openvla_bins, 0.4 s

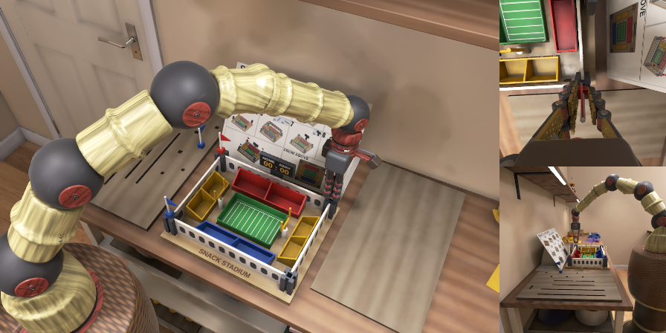R 226 63 1192, 1 64 77, 51 -67 55, 17. Base. Camera 1085, -1 -65 -76

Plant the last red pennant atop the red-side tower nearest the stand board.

127 127 128 128 128 128 0 128 128 128
